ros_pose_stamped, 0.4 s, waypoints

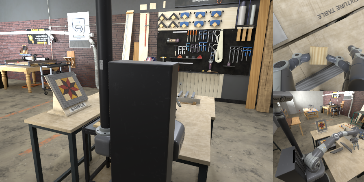R 864 127 64, 21 -17 -96, -47 -88 5, 47, tips 0 -36 160, 30 101 173, 0 34 162, -30 101 173. Base. Camera -599 -188 543, 90 38 -24, 39 -92 1
pose: {position: {x: 0.8637, y: 0.1266, z: 0.0640}, orientation: {x: 0.961, y: -0.240, z: 0.122, w: 0.058}}
gripper: {position: 0.0472}
thumb: {thumb_x: 0.0000, thumb_y: -0.0364, thumb_z: 0.1596}
index: {index_x: 0.0303, index_y: 0.1007, index_z: 0.1730}
middle: {middle_x: 0.0000, middle_y: 0.0341, middle_z: 0.1619}
ring: {ring_x: -0.0303, ring_y: 0.1015, ring_z: 0.1734}
base: {forward: 0.0000, left: 0.0000, turn_left: 0.000}

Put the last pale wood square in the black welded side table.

pose: {position: {x: 0.8644, y: 0.1267, z: 0.0726}, orientation: {x: 0.961, y: -0.240, z: 0.121, w: 0.059}}
gripper: {position: 0.0325}
thumb: {thumb_x: 0.0000, thumb_y: -0.0345, thumb_z: 0.1594}
index: {index_x: 0.0303, index_y: 0.0997, index_z: 0.1733}
middle: {middle_x: 0.0000, middle_y: 0.0306, middle_z: 0.1614}
ring: {ring_x: -0.0303, ring_y: 0.1013, ring_z: 0.1735}
